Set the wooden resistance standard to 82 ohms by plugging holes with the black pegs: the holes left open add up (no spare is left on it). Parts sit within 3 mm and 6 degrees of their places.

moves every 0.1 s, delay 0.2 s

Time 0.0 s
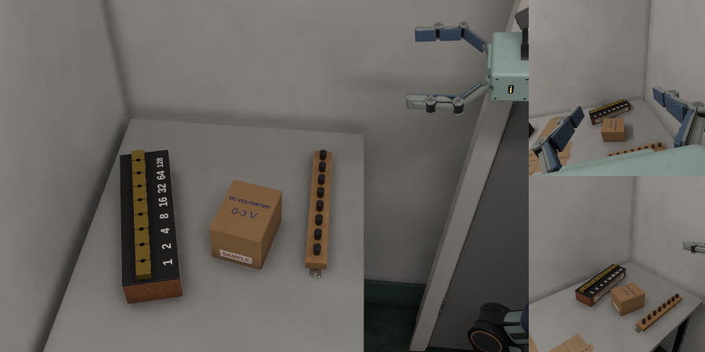C546 R554658464405519525522483596138e683620389

hold
B502500505
B507502516
B514504532
B521506547
B526507558
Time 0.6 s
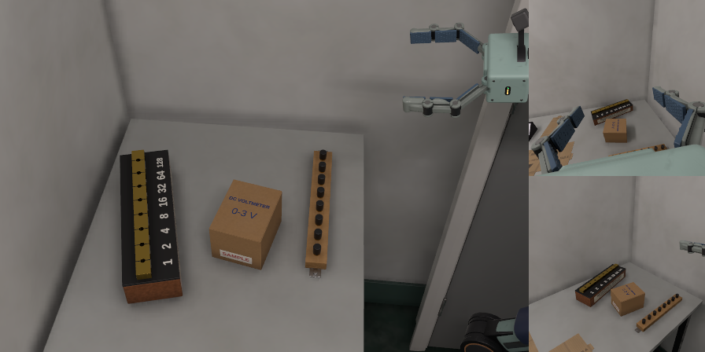C546 R549658459404519520517483597138e681620391

B529508566
B531508569
B531508569
B528508563
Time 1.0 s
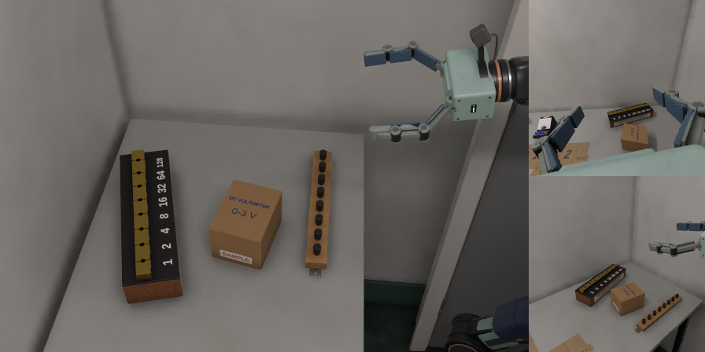C546 R530658440402519501498483599138e672620398

B523507554
B517505541
B511503527
B505501511
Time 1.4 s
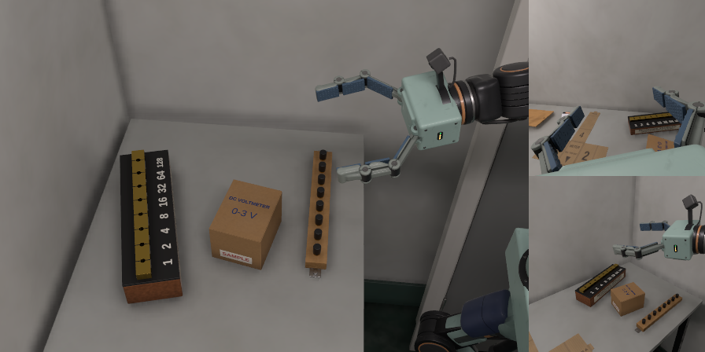C546 R516659420403519485482483597138e663620403

hold
hold
hold
hold
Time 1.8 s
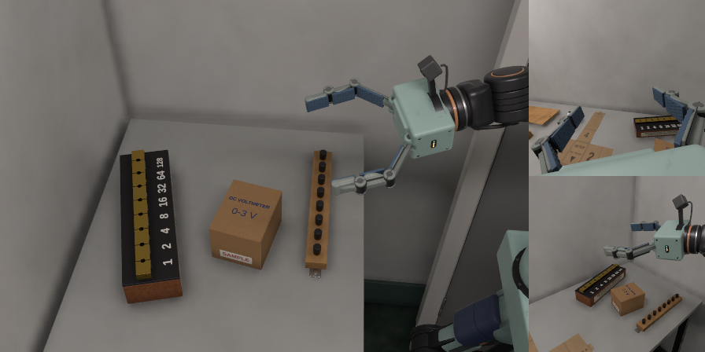C546 R515658418403519483480483596138e662620404

R507497503497497500460
R516493507494494501460
R525490512491491501460
R529491515490490500460
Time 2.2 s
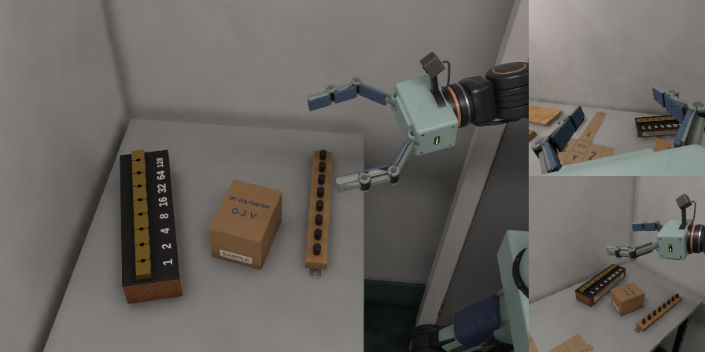C546 R518657420404517478476487596131e664620405

R533495519489489499460
R536499524488488497460
R535507530489489495460
R532516534490491492460
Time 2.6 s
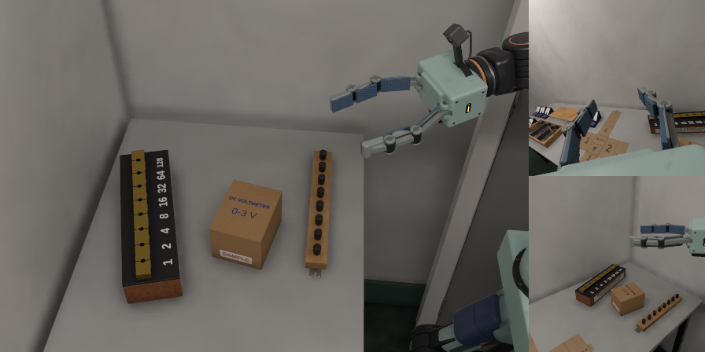C546 R532654428409513460460504592076e665621408

R525526536493494491464
R518533535497498490500e467487518
R510540534499502488500e471490518
R504543532501504488500e465490513
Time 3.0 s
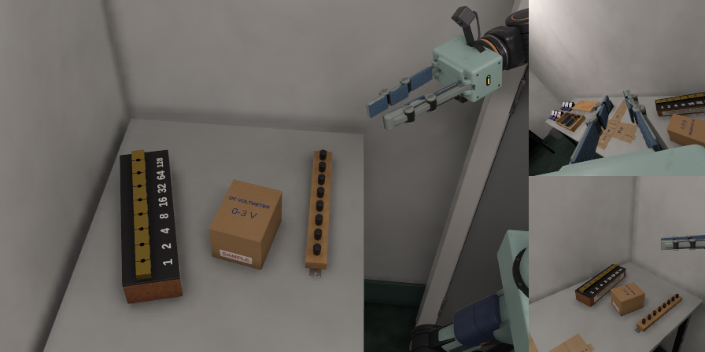C546 R544665443415519451454519587026e653615414

R499545530503506488500e461491509
R495546528504508488500
R493546526505510489500
R491547525505511489500
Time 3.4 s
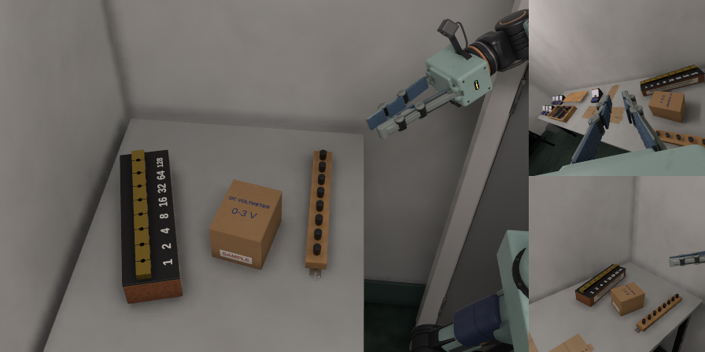C546 R544684456416535459465524591025e636611419

R490546523505512489500
R488547523506512488500
R487547522506513488500
R486547521506513489500
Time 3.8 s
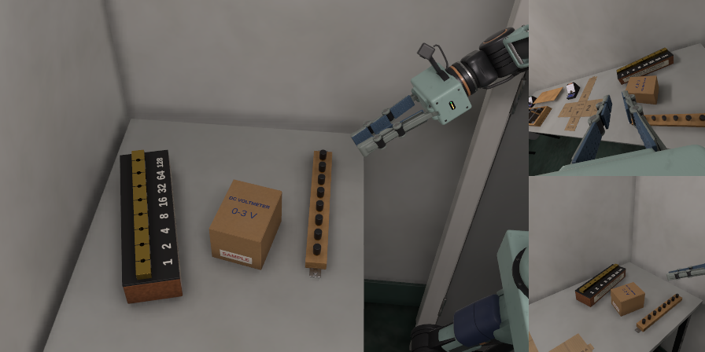C546 R540705466418551476485521597025e623610422

R485547520507514490500
R484546520507514490500
R484545519506515490500
R484543517506515491500
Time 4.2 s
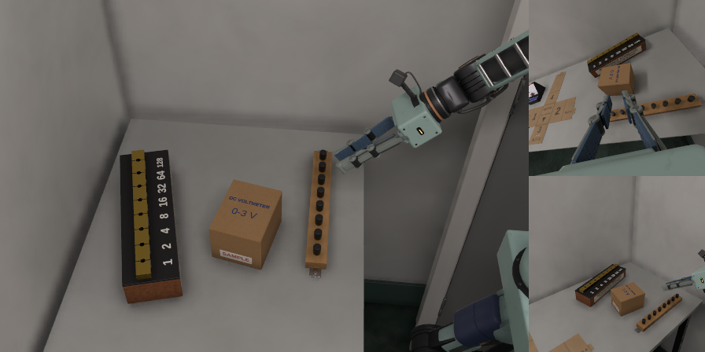C546 R533725475424565497507512599026e608612425

R486538514506513492500
R488531511505510493500
R491521508503507495500
R493513505502505497500
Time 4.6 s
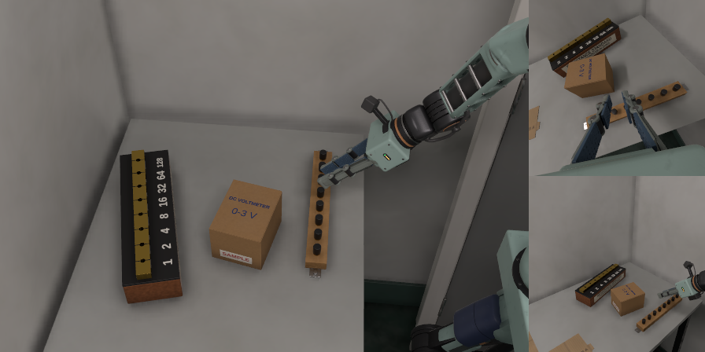C546 R528742482434574515526503597026e591617426

R497506502502503499500
R499502500501501500500
hold
hold
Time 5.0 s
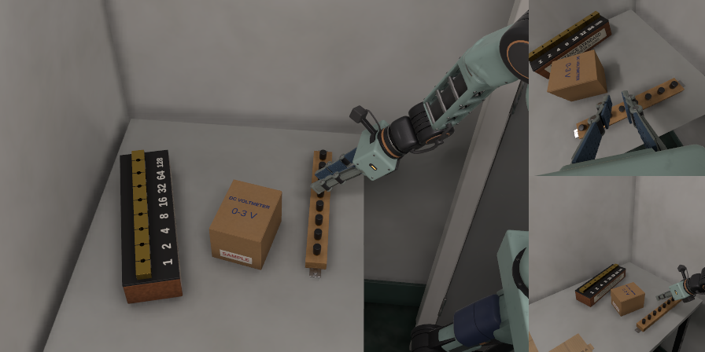C546 R526746483437575520530500595025e586619425

R500511500e483508499
R501523500
R501530500500501499500
R502529500
